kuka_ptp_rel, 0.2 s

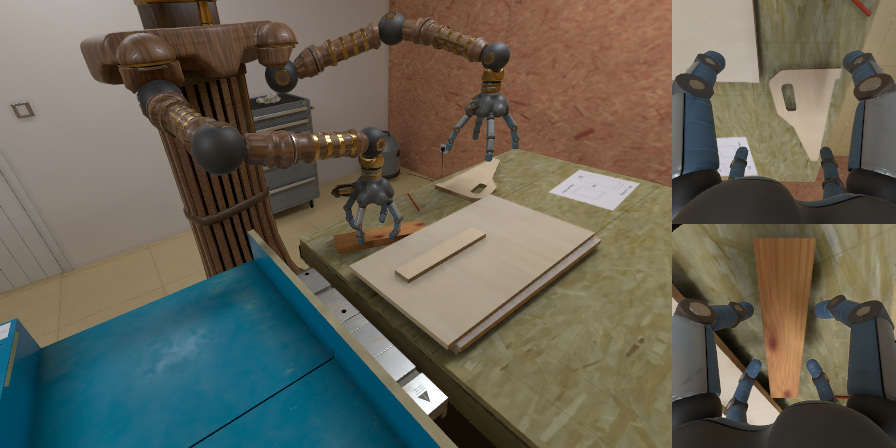R joints 19 86 -102 97 85 -79 -17, 634 48 47, -1 0 -100, -11 99 0, 118, tips 0 -69 179, 68 0 179, 0 69 179, -69 0 179. L joints 51 109 -114 70 -64 75 -137, 793 501 207, 0 0 -100, -86 -52 0, 195, tips 0 110 179, 109 0 179, 0 -110 179, -110 0 179. Torso joints 336. Camera 1161 -706 629, -57 63 -52, 77 64 -7

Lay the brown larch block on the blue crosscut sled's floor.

R: PTP_REL {A1 -0.33, A2 -1.25, A3 -1.71, A4 -0.95, A5 -1.32, A6 1.62, A7 -0.18}
R: GRIP(117.1)
L: PTP_REL {A1 0.01, A2 -0.24, A3 -0.15, A4 0.12, A5 -0.18, A6 -0.30, A7 0.10}
SET_torso({t1 4.3})
